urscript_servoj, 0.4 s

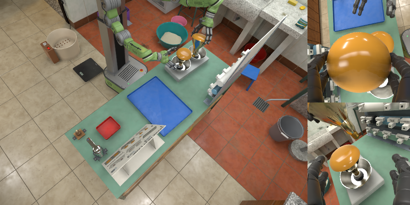R joints 17 -5 68 49 94 -102 78, 639 -139 265, 51 76 -40, 70 -64 -32, 126, tips 19 -74 147, 18 74 147, -18 74 147, -18 -74 147. L joints -4 69 33 14 76 -132 41, 714 38 380, 10 -46 -88, -92 30 -26, 113, tips 19 65 148, 18 -63 148, -18 -63 148, -18 63 148. Torso joints 732. Base. Camera 990 -1064 1356, -21 42 -88, 81 58 9
servoj([0.2998, -0.0957, 1.1917, 0.8601, 1.6349, -1.7743, 1.3687]) # right
rq_move(0) # right
set_thumb([0.019, -0.074, 0.147]) # right
set_index([0.018, 0.074, 0.147]) # right
set_middle([-0.018, 0.074, 0.147]) # right
set_ring([-0.018, -0.074, 0.147]) # right
servoj([-0.0722, 1.1993, 0.5680, 0.2503, 1.3318, -2.3108, 0.7177]) # left
rq_move(27) # left
set_thumb([0.019, 0.065, 0.148]) # left
set_index([0.018, -0.063, 0.148]) # left
set_middle([-0.018, -0.063, 0.148]) # left
set_ring([-0.018, 0.063, 0.148]) # left
set_torso([0.732])
set_base([0.000, 0.000, 0.0000])

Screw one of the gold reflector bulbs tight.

servoj([0.1453, 0.0663, 1.1519, 0.9180, 1.4366, -2.0266, 0.8957]) # right
set_index([0.018, 0.073, 0.147]) # right
servoj([-0.0556, 1.2935, 0.4632, 0.1756, 1.1367, -2.3006, 1.4887]) # left
rq_move(56) # left
set_thumb([0.019, 0.044, 0.151]) # left
set_index([0.018, -0.032, 0.151]) # left
set_middle([-0.018, -0.032, 0.150]) # left
set_ring([-0.018, 0.032, 0.150]) # left
set_base([0.000, 0.000, 0.0002])
